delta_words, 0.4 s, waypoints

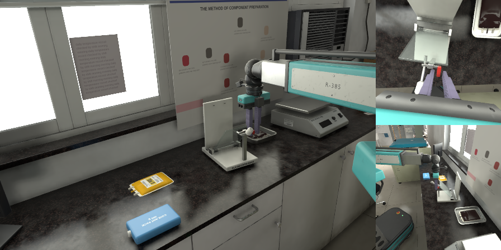R 249 441 1031, 0 100 0, 91 0 40, 26. Camera 612, -2 35 93, 100 7 0

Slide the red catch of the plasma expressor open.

R right 0 close 19
